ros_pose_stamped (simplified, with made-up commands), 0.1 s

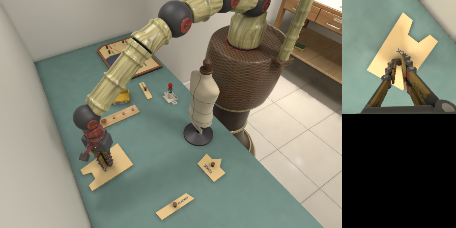R 819 189 33, 0 0 -100, 75 -67 0, 12. Base. Camera 790 725 852, -29 -59 -75, -89 45 -1
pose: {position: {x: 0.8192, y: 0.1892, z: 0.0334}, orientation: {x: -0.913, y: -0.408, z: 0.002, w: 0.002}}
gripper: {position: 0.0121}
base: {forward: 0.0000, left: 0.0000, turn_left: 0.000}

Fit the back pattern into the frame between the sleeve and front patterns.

pose: {position: {x: 0.8162, y: 0.1806, z: 0.0558}, orientation: {x: -0.909, y: -0.416, z: 0.003, w: 0.001}}
gripper: {position: 0.0069}
base: {forward: 0.0000, left: -0.0001, turn_left: 0.000}
